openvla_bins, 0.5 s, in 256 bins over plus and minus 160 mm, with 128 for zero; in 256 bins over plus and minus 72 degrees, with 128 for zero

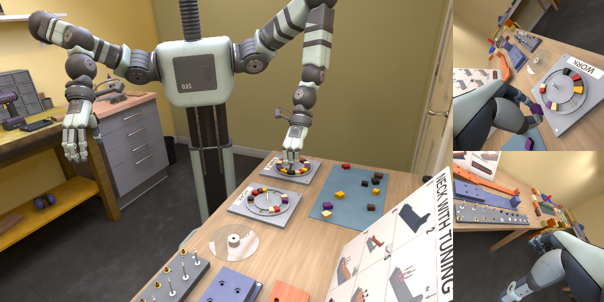R -330 -6 666, 9 90 43, 1 43 -90, 81, tips 13 -10 103, 18 89 104, 3 90 105, -11 90 102. L 191 41 821, 9 89 44, 47 -43 77, 5, tips 14 -28 104, 14 -54 105, 5 -37 53, -9 -36 47. Base. Camera 526, -9 -90 -43

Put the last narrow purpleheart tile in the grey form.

128 128 128 128 128 128 255 128 128 128 128 128 128 128 128 128 128 128 128 56 168 120 134 194 160 0 128 128 128 128 128 128 128 128 128 128 128 128 128 128 128
